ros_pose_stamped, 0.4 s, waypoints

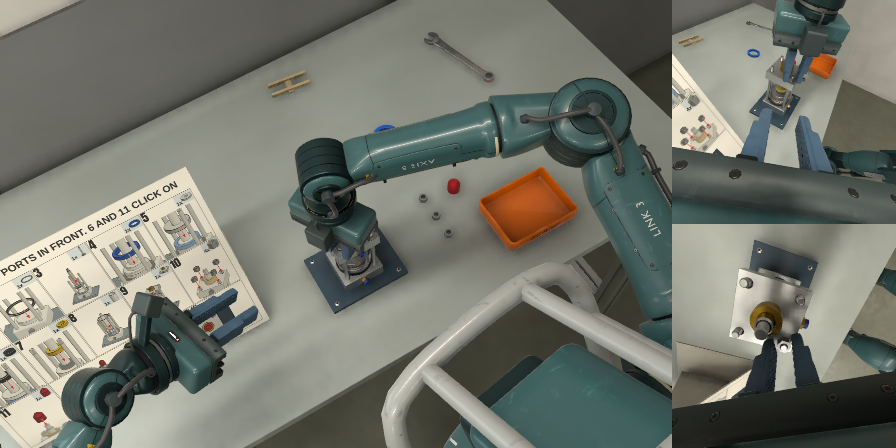R 465 15 152, 1 1 -100, -86 -51 -1, 18. L 422 180 223, 30 -83 -47, -94 -34 0, 28. Base. Camera 43 138 1019, 46 -14 -88, -47 -88 -11
right_pose: {position: {x: 0.4653, y: 0.0148, z: 0.1517}, orientation: {x: -0.869, y: 0.496, z: -0.003, w: 0.006}}
right_gripper: {position: 0.0182}
left_pose: {position: {x: 0.4220, y: 0.1799, z: 0.2234}, orientation: {x: 0.703, y: -0.492, z: 0.420, w: 0.295}}
left_gripper: {position: 0.0283}
base: {forward: 0.0000, left: 0.0000, turn_left: 0.000}

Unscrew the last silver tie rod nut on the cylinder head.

right_pose: {position: {x: 0.4654, y: 0.0146, z: 0.1520}, orientation: {x: -0.869, y: 0.495, z: -0.003, w: 0.006}}
right_gripper: {position: 0.0002}
left_pose: {position: {x: 0.4221, y: 0.1799, z: 0.2233}, orientation: {x: 0.703, y: -0.492, z: 0.420, w: 0.295}}
